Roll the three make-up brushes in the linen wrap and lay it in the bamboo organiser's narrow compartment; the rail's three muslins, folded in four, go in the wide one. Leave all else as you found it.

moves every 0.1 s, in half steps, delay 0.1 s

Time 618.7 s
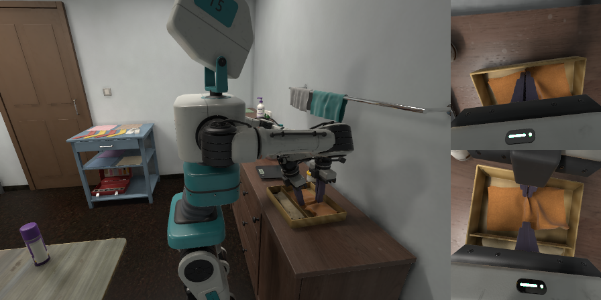C520 R586644450535594507519500402003e574546380 L609646457504600501520500402003e550569506

R503480494499500508531
R507486495499500510500
R511492495497500510500
R510496497497500510500
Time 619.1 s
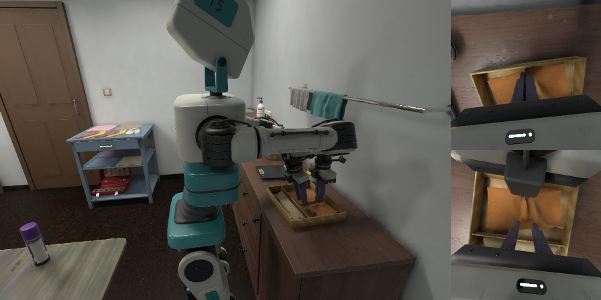C520 R587641449528596506520500402034e575544378 L609646457504600501520500402003e550569506

R508500499499500508500
hold
hold
R500500500
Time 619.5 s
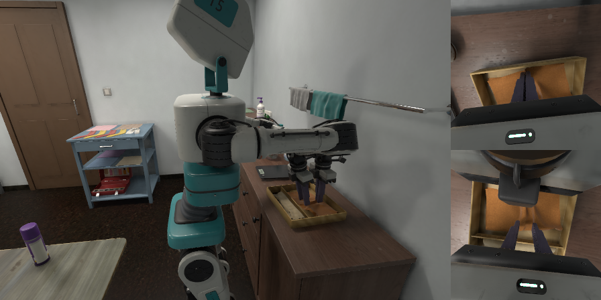C520 R588641449525597505520500402034e575544377 L609646457504600501520500402003e550569506

hold
R500502500
R500508500500500502500
R498516502498500504500
R498518502
R500514500
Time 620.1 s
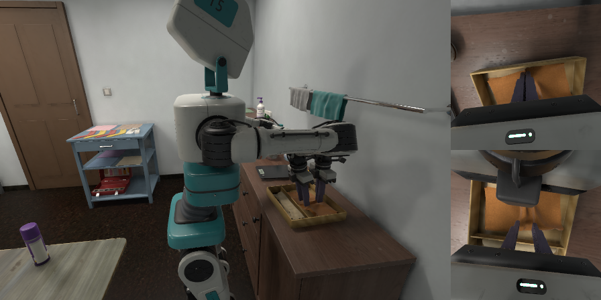C520 R588643449523597504520500402034e575546378 L609646457504600501520500402003e550569506

hold
hold
R500502500
hold
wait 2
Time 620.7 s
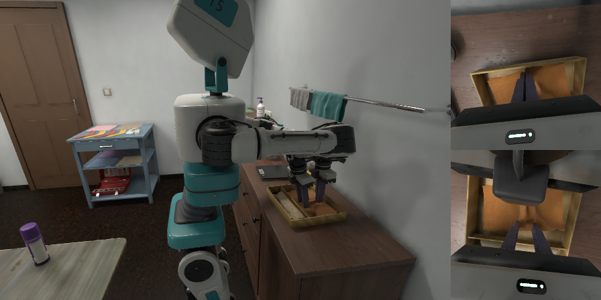C520 R588644449524597504520499402034e575546378 L609646457504600501520500402003e550569506

hold
R502504500
hold
R502506500
R502506500
R502506500
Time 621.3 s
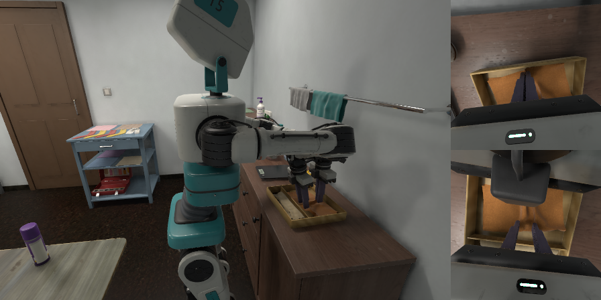C520 R588645449524597504520499402034e575547378 L609646457504600501520500402003e550569506

R502504500500500500490
R502506500500500500490
R502506500500500500490
hold
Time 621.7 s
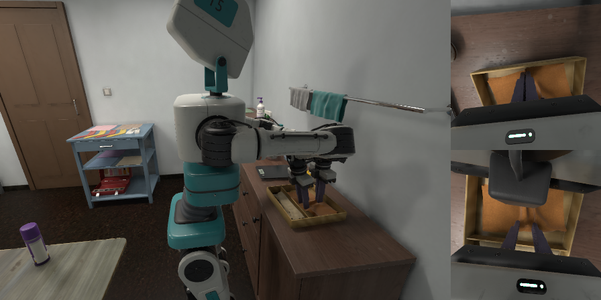C520 R589646449524597505520500402024e575547378 L609646457504600501520500402003e550569506

R500506498500500500490
R500506498500500500490
R502506498500500500490
hold
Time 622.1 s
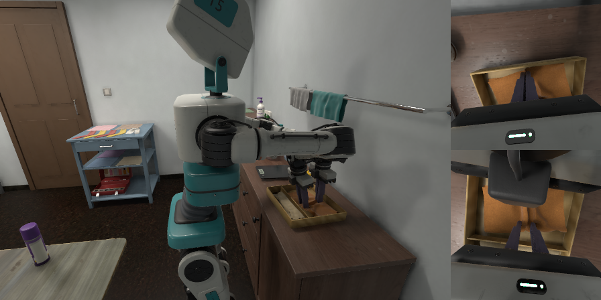C520 R589646449524597505520501402014e575547378 L609646457504600501520500402003e550569506

R500506498498500502493
R500506498498500500493
R500508498500500500495
hold
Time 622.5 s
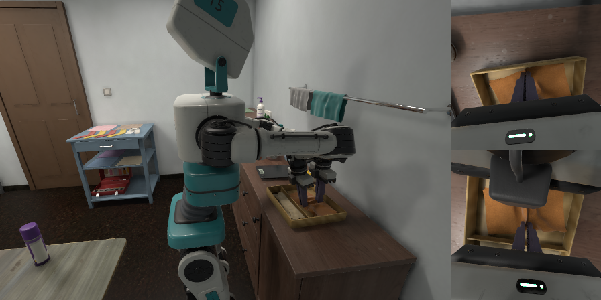C520 R589646449524597505520500402006e575547378 L609646457504600501520500402003e550569506

R500506498
hold
hold
hold
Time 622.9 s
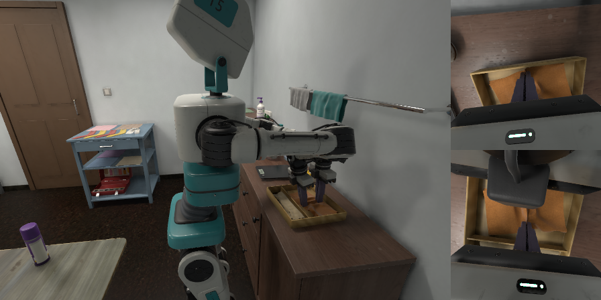C520 R589646449523597505520501402002e575547378 L609646457504600501520500402003e550569506

hold
R500508498
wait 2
R496496502 L498494498
R494484503498500500500 L497482492
R493470505 L499468488500500502500
R494460503 L500460486
R496458498 L500460486
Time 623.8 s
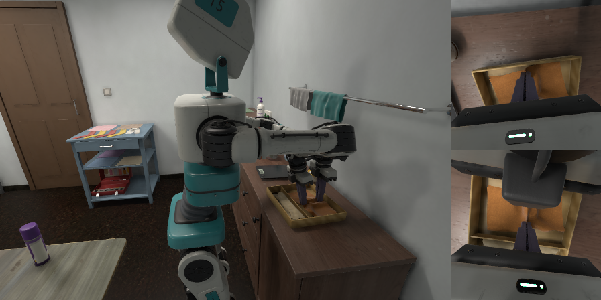C520 R587641450524597505520500402002e575543378 L608641455503600501520500402003e551566505

R497460494 L500460486
R497460488498500498500 L499460488502498498500
R500460486 L499460488
R502462484500500498500 L500460486500500498500
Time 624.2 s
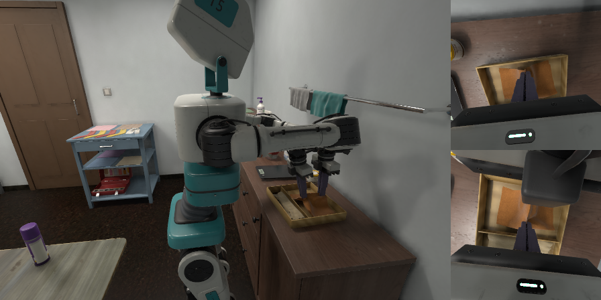C520 R587632448525597504520499402002e575537375 L608632452504600501521501402003e553562504

R502464482 L502462482
R502464478500500498500 L502464480500500498500
R504464478 L502466478
R505466476500500498500 L505466474500500496500
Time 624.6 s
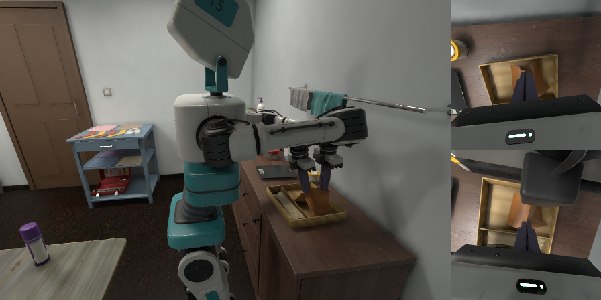C520 R587623444526596505520500402002e575532369 L609623448506600501521500402003e554558502

R505468474500500496500 L507468475
R504478480 L506476479500500498500
R504486486 L504486486500500498500
R503494494 L503494494
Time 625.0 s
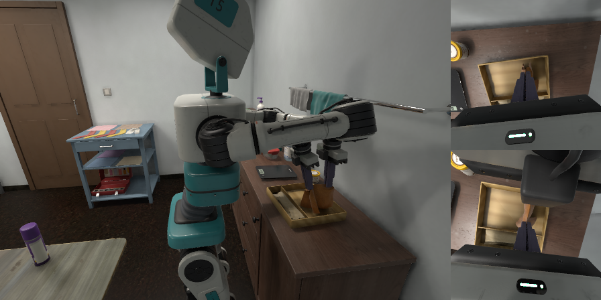C520 R588617439528596506520500402002e575529364 L610617443507600502521500402003e555555498

hold
hold
R500500500
hold
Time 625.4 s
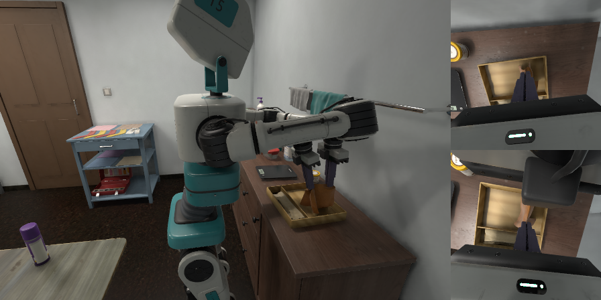C520 R589617438528596505520499402002e575529364 L610617443508600502521500402003e556555498

hold
hold
hold
hold
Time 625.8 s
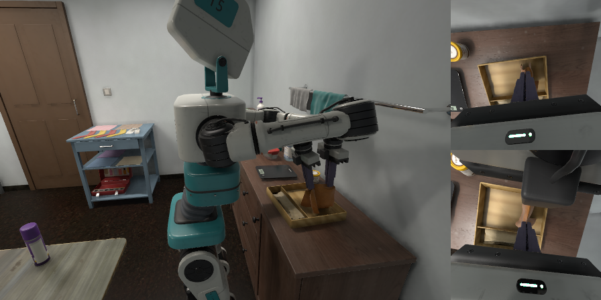C520 R589617438528596505520499402002e575529364 L610617443508600502521500402003e555555498

hold
hold
hold
hold
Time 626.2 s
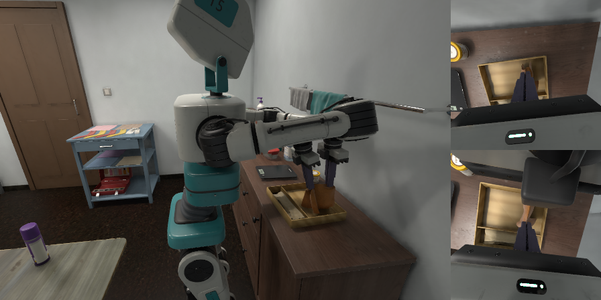C520 R589617438528596505520499402002e575529364 L610617443508600502521500402003e555555498

hold
hold
hold
hold
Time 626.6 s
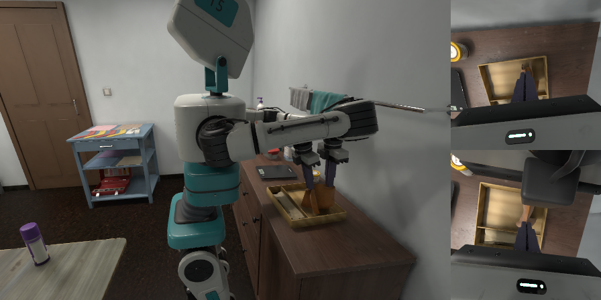C520 R589617438528596505520499402002e575529364 L610617443508600502521500402003e555555498

hold
hold
hold
hold
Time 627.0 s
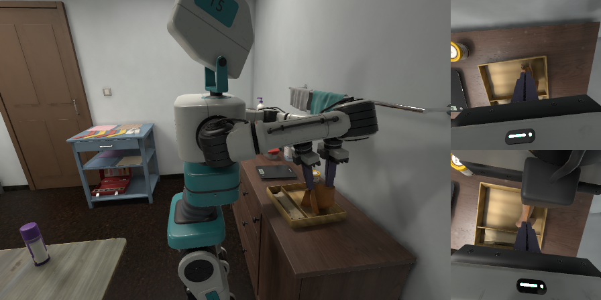C520 R589617438528596505520499402002e575529364 L610617443508600502521500402003e555555498

hold
hold
hold
hold
R501492492498500498500 L501492492
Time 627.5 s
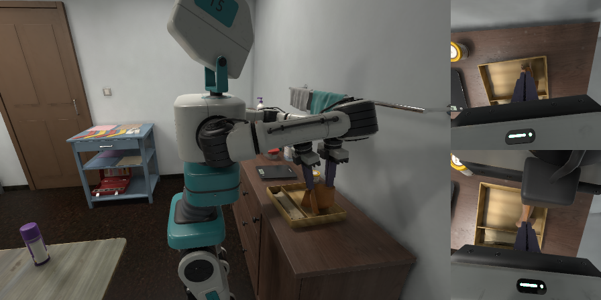C520 R589617438528596505520499402002e575529364 L610617443508600502521500402003e555555498

R504482484496500498500 L502484484496500498500
R505476476494500497500 L504476478494500497500
R505476474492500497500 L507474475494500497500
R507476471492502497500 L508476469492500497500
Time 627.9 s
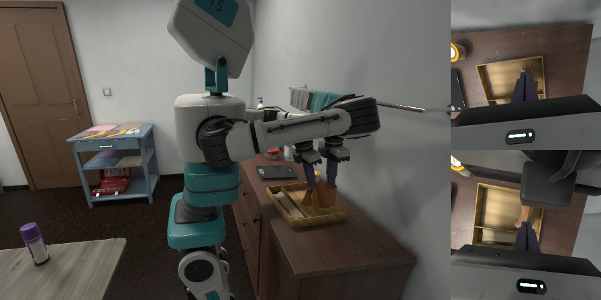C520 R589613435530595502520496402002e574525361 L611613439509600499521497402003e556553496

R506478466492502499500 L506480464492500497500
R506486462490500497500 L508486465490500497500
R508492461490500497500 L508492461491500495500
R508496461488500497500 L508496461488500497500
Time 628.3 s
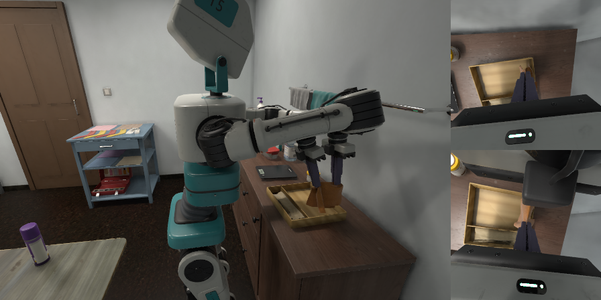C520 R591609427532595496520489403002e573522357 L612609431511599492521490403003e557552493

R508498461486500498500 L509498459488500497500
R508500461486500498500 L509500459488500497500
R509500459488500497500 L509502459486500496500
R509500459488500497500 L509500459486500496500
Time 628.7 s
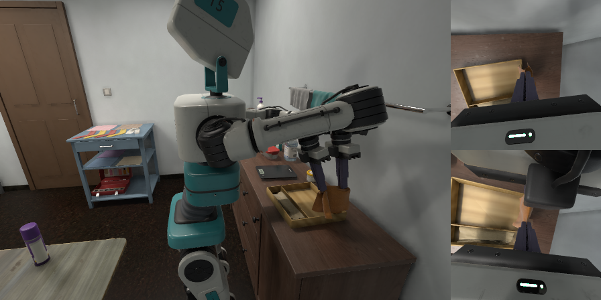C520 R593608418534593487520480404002e572521355 L614609422514598484520481404003e557554489

R509502459486500496500 L508502461486500496500
R508510465486500496500e498494500 L508510465488500497500
R507518473490500499500e500500504 L507520473490500497500
R504526486492500499500 L504528486490500499500
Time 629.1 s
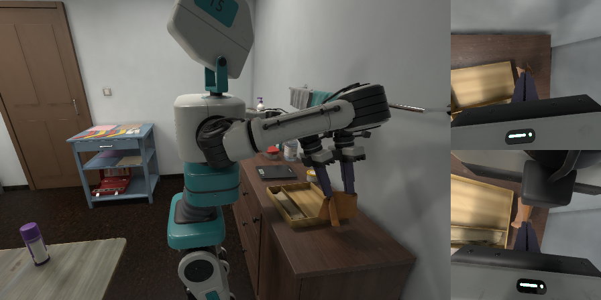C520 R595610409536591479519471406002e572520354 L616610414516596475520472406003e556556487

R500532500492500499500 L500532502492500499500
R496530516492500497500 L496530516494500497500
R493524525 L495524526494500497500
R493520529498500500500 L492518531
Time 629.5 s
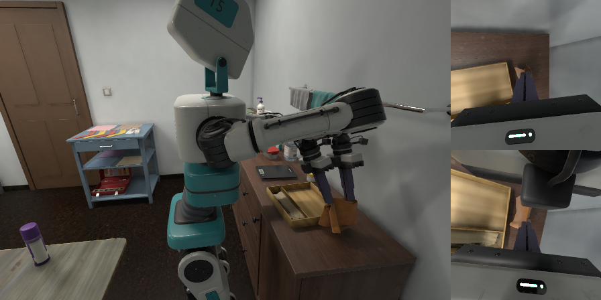C520 R594616411537589474519465408002e573524362 L616617415517594470519467408003e555562493

R492516533 L492514533
R492514535 L492516533500500502500
R492516535 L492516533
R492518533 L494516534
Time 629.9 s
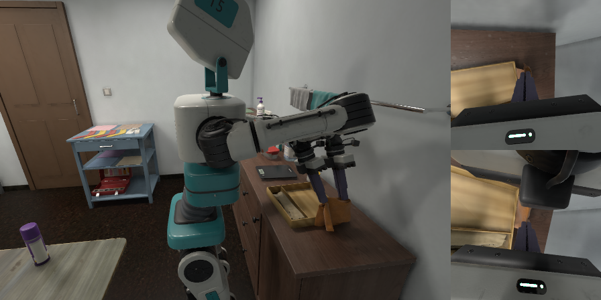C520 R593620418536589473519465408002e574527370 L614620422517593469519466408003e553565501

R494520532 L494520532500500502500
R495524530 L493524529
R495526528500500502500 L493526527500500502500
R493526527 L495526528
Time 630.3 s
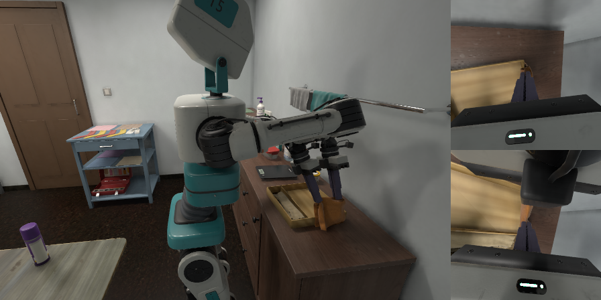C520 R591625425536589473519465408002e574531377 L613625429516594468520466408003e551567506

R493526527 L495526528500502502500
R495526526502502502500 L495526528
R495526526 L493526525500500502500
R495526528 L493526527
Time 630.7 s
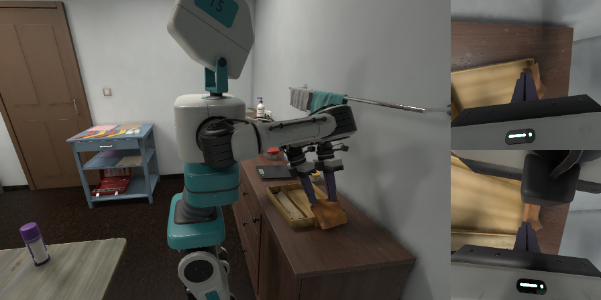C520 R590631431534590473518465408002e574536383 L611631435515594468519466408003e548570510

R495526528 L495526528
R495526528500500502500 L495526528500500502500
R495526526 L493526525
R493526525500500502500 L495526528500502502500
